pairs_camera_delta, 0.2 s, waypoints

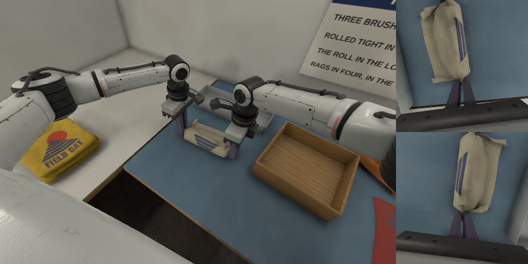R 124 76 615, 0 67 74, 53 -63 57, 7. L -61 -5 688, 0 67 75, -53 63 -57, 8. Base. Head 25 48. Camera 521, 0 -67 -74

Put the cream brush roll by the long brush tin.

R: position x=+0 y=+0 z=+0 rotation rx=+0.0 ry=+0.1 rz=+0.0 grip=-5 | L: position x=+0 y=+0 z=+0 rotation rx=+0.0 ry=+0.2 rz=-0.6 grip=-5 | head pan=+0.1 tilt=+0.0
